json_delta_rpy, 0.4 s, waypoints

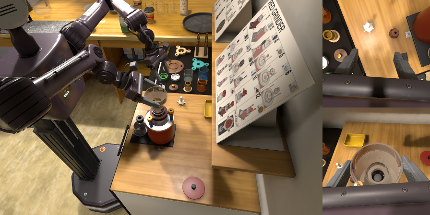R 510 -7 288, 78 13 -62, 17 -99 0, 90. L 496 227 198, 34 -16 -93, -42 -91 0, 67. Base. Camera 659 -541 856, -16 63 -76, 98 16 -7

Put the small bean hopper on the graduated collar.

{"right": {"position": {"x": 0.9, "y": 2.6, "z": -0.3}, "grip": 0.73}, "left": {"position": {"x": -0.2, "y": 0.4, "z": 0.0}}}
